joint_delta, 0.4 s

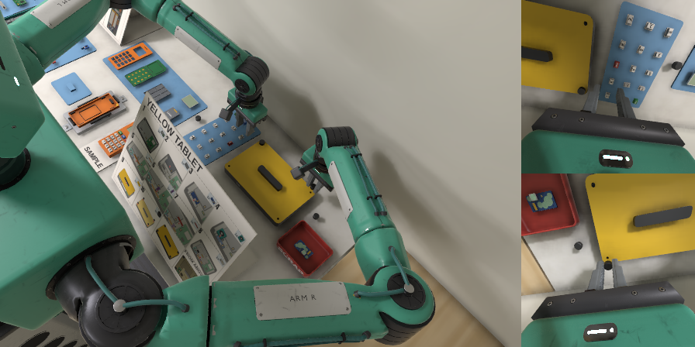R joints 87 40 -101 96 86 -78 56, 605 -206 66, -1 0 -100, -1 100 0, 16. L joints 91 23 -106 95 89 -74 72, 579 55 68, 0 0 -100, 0 100 0, 32. Torso joints 617. Base. Camera 114 -391 948, 40 30 -87, 74 -66 11

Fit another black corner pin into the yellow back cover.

R499501500499500501499485 L517637473627474511492500 B500500500
